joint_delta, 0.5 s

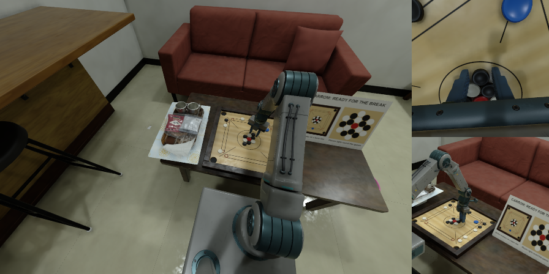R joints -1 55 -3 92 4 34 21, 615 -10 510, -1 0 -100, -42 -91 0, 35. Torso joints 263. Base. Camera -6 167 1264, 56 13 -82, 23 -97 0

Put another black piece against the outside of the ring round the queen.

R504498499456497547495503 B500500500
